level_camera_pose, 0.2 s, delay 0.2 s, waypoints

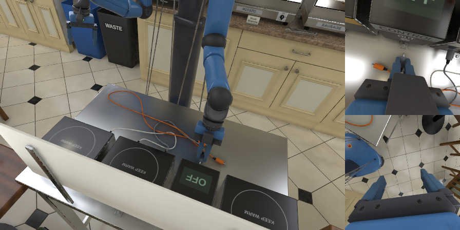R -386 497 912, -16 98 -14, -90 -20 -38, 94. L 149 634 404, -13 92 -37, -94 0 33, 15. Base. Camera 680, 5 73 69, 100 -7 0
R404624478484598486410480462094 L537659351487592463406500533015 B500500500

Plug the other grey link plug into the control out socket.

R404624478483598487410480462094 L537659350487592463406500535000 B501500500
